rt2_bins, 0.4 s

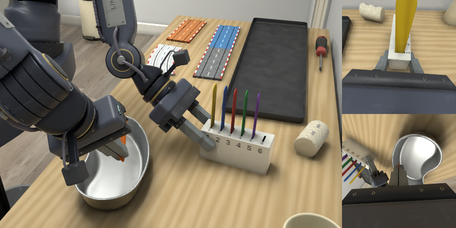R 455 -204 87, 20 56 -80, -83 -34 -45, 0. L 585 -57 41, 82 -12 -56, -14 -99 0, 44. Camera 687 -674 494, -24 80 -54, 96 29 0

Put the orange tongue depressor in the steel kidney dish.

0 124 129 117 131 132 121 254 128 128 128 128 128 128 177
